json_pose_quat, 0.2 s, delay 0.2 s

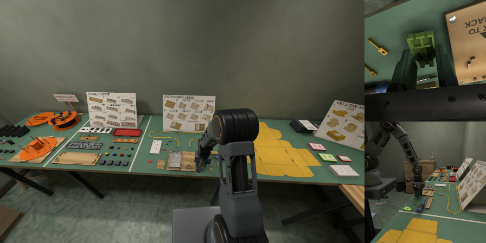R 428 15 32, -1 0 -100, 25 97 0, 29. Base. Camera 25 162 745, 75 -4 -66, -6 -100 0
{"arm": {"position": [0.428, 0.015, 0.032], "rotation": [0.005, -0.125, -0.992, 0.000], "gripper": 0.029}, "base": [0.000, 0.000, 0.000]}

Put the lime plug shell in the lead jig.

{"arm": {"position": [0.483, 0.064, 0.063], "rotation": [0.003, -0.075, -0.997, 0.000], "gripper": 0.021}}
